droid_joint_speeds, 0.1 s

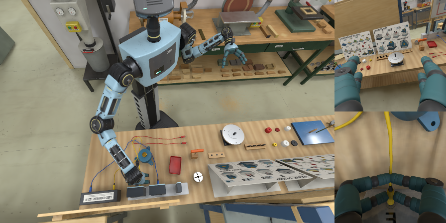R joints 4 51 -9 77 52 -79 -54, 403 -490 30, 0 0 -100, 65 76 0, 0, tips 19 -5 107, 19 5 107, -19 11 107, -19 -10 107. L joints -12 18 63 123 -82 97 -153, 361 399 361, 75 -59 -31, -66 -72 -22, 112, tips 19 66 131, 19 -66 131, -19 -66 131, -19 66 131. Torso joints 873. Base. Camera 589 -459 1051, -35 37 -86, 71 70 1

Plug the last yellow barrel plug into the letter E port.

[0.15, -0.03, -0.05, -0.17, -0.01, 0.00, -0.10, 1.00, 0.000, 0.000, 0.000, 0.000, 0.000, 0.000, 0.000, 0.000, 0.000, 0.000, 0.000, 0.000, 0.00, 0.00, -0.01, 0.00, -0.01, -0.01, 0.01, 0.00, 0.000, 0.000, 0.000, 0.000, 0.000, 0.000, 0.000, 0.000, 0.000, 0.000, 0.000, 0.000, 0.000, 0.000, 0.000, 0.00]
